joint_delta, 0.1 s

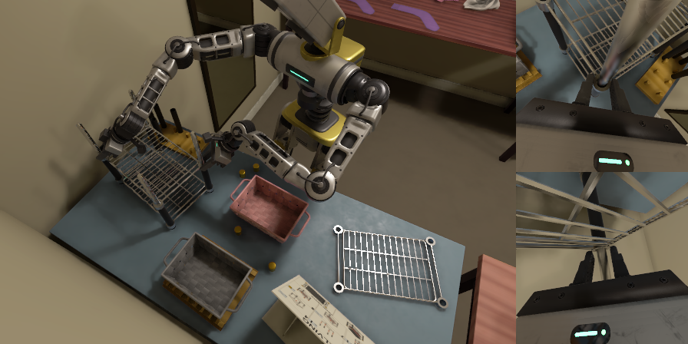R joints 93 33 -119 56 53 -53 -94, 698 -401 187, 60 -48 -64, 63 78 0, 30. L joints 63 13 -78 105 32 -71 51, 464 -106 179, 55 -44 -71, -62 -78 0, 30. Torso joints 455. Base. Camera 733 464 986, -38 -42 -82, -71 70 -2

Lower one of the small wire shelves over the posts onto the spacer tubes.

R498503501501501504504492 L502502497507502490499492 B500500500
